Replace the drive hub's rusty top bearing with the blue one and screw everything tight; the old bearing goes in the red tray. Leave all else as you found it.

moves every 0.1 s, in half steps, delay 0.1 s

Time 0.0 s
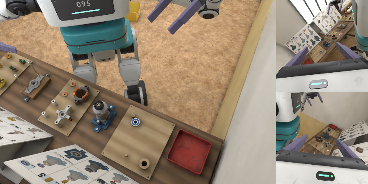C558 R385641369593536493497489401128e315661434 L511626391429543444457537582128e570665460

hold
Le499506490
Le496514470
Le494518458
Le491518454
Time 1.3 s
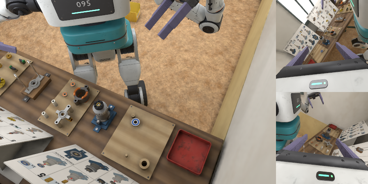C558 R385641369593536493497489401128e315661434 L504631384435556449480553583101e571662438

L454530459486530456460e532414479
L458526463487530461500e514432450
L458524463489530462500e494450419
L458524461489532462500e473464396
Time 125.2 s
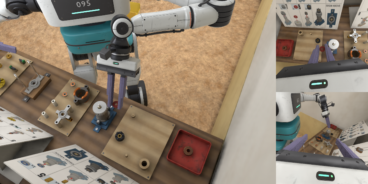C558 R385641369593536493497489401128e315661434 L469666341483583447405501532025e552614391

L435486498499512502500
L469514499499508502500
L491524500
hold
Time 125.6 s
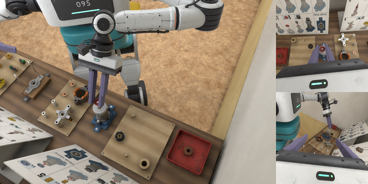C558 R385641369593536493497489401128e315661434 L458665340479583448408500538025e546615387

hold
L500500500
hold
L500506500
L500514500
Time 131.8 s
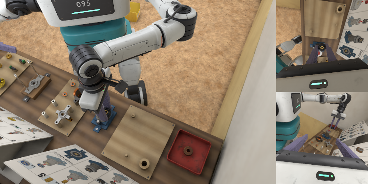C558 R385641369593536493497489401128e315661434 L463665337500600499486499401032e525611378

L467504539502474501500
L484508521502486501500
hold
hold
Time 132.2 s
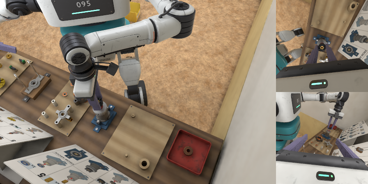C558 R385641369593536493497489401128e315661434 L459666343500600500498500400032e524610377

hold
L500510500
L500518500
L500518500
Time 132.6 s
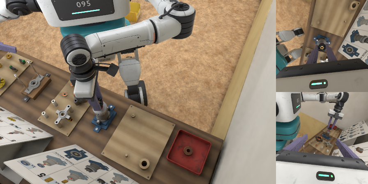C558 R385641369593536493497489401128e315661434 L458668343500600500498500400032e524611377

L501512498500508500500
L501508498500546500500
L501502498500588500500
L500502500500606500500
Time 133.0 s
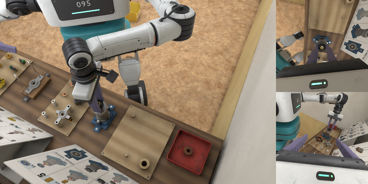C558 R385641369593536493497489401128e315661434 L458669343500600500464500407032e524613377

L500502500498610499500
L500502500498610499500
L501500498500608500500
L499500497500608500500
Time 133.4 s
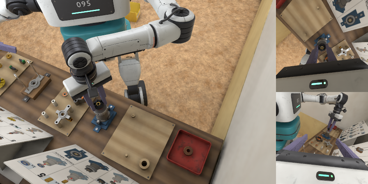C558 R385641369593536493497489401128e315661434 L458669343500600500407500464032e524615377

L498500499499610502500
L498500499499610502500
L498500499499608502500
L498500499499608502500
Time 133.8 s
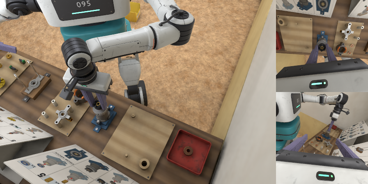C558 R385641369593536493497489401128e315661434 L458669343501600500410500545032e524616376

L498500499499610502500
L498500499499610502500
L498500499499608502500
L498500499499608502500
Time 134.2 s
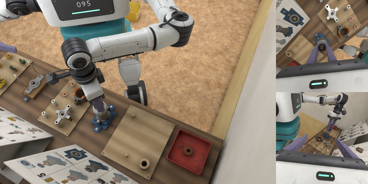C558 R385641369593536493497489401128e315661434 L458669343501600500473500596032e523617376

L497500501501610503500e504492502
L497500501501610503500e507486504
L499500502501610503500
L499500502500610500500
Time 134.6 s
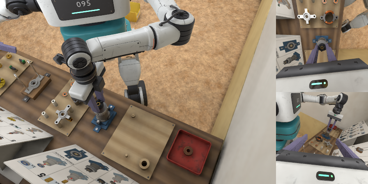C558 R385641369593536493497489401128e315661434 L458670343500600500553500585032e524616376

L499500502500608500500
L500500500502608501500
L500500500502610501500
L499500502502610501500
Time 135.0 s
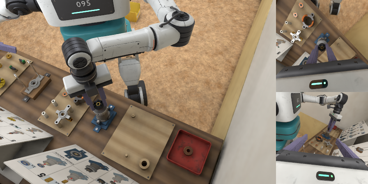C558 R385641369593536493497489401128e315661434 L458670343500600500598500517032e524617376

L499500502500608500500
L500500500500608500500
L502500501500602500500
L502500501500564500500
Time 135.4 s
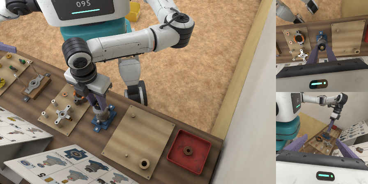C558 R385641369593536493497489401128e315661434 L458670343500600500580500441032e524619376

hold
hold
L500500500501500498500
hold
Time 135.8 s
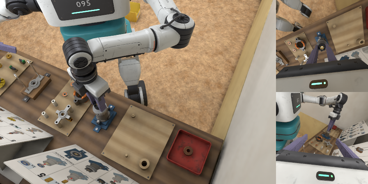C558 R385641369593536493497489401128e315661434 L458670343500600500574500433032e524619376

hold
L502500501500500500514
L502500501500500500513
hold
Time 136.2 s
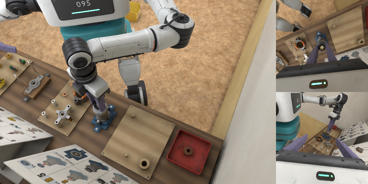C558 R385641369593536493497489401128e315661434 L458670343500600500574500433033e524619376

hold
L500500500500492500500
L498500499500454500500
L498500499500414500500
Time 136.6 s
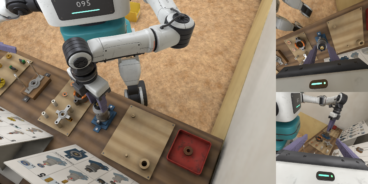C558 R385641369593536493497489401128e315661434 L459670343500600500584500445045e524619376

L500500500500396500500
L500500500502392501500
L500500500502390501500
L500500500500390500500
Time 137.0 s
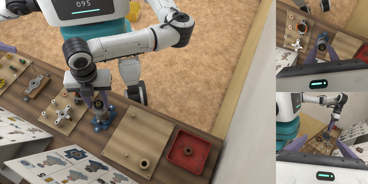C558 R385641369593536493497489401128e315661434 L458670343500600500597500523045e524618376

L500500500500392500500
L500500500500392500500
L500500500500392500500e499486502
L500500500500392500500
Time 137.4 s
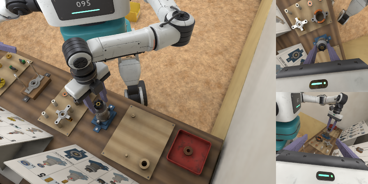C558 R385641369593536493497489401128e315661434 L458670343500600500548500587045e524616377

L500500500500392500500
L500500500502392501500
L500500500500392500500
L500500500500390500500
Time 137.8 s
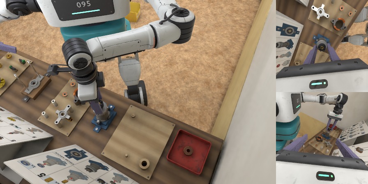C558 R385641369593536493497489401128e315661433 L458670343500600500468500595045e524614377

L500500500500390500500
L500500500500392500500
L500500500500392500500
L500500500500392500500
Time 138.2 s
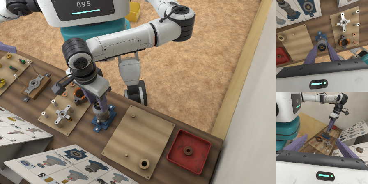C558 R385641369593536493497489401128e315661433 L458670343500600500408500540045e524612377

L500500500500392500500
L500500500500392500500
L500500500500392500500
L500500500501392498500
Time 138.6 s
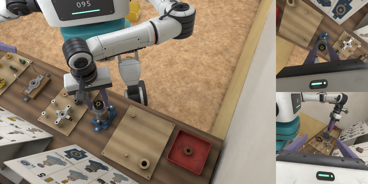C558 R385641369593536493497489401128e315661433 L458670343500600500409500460045e525610378

L500500500501392498500
L500500500500392500500
L500500500500392500500
L500500500500398500500
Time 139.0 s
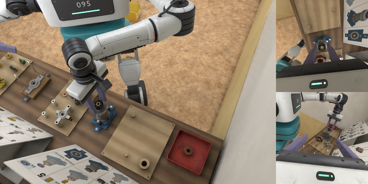C558 R385641369593536493497489401128e315661433 L459670343500600500468500405045e524608378

L500500500500436500500
L500500500
hold
hold
